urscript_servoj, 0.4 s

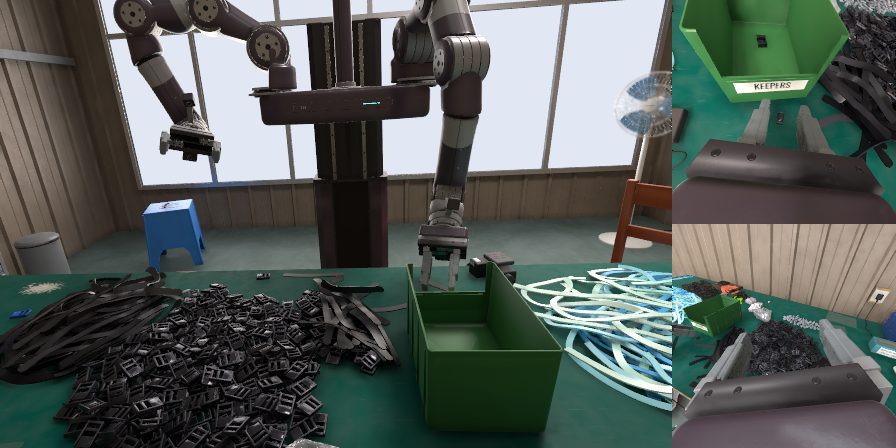R joints 76 57 24 123 -94 -79 140, 317 -320 315, 92 37 -15, 40 -88 28, 94. L joints 12 69 63 61 -25 -67 173, 442 183 56, 78 -22 -58, -28 -96 0, 39. Torso joints 859. Camera 1081 49 405, -94 -8 -33, -7 100 -6
servoj([1.3327, 0.9897, 0.4120, 2.1508, -1.6416, -1.3742, 2.4435]) # right
rq_move(0) # right
servoj([0.2133, 1.2028, 1.1051, 1.0722, -0.4331, -1.1629, 3.0182]) # left
rq_move(150) # left
set_torso([0.859])

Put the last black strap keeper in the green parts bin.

servoj([0.1961, 1.2751, 1.0527, 1.0315, -0.4213, -1.1445, 3.0308]) # left
rq_move(188) # left
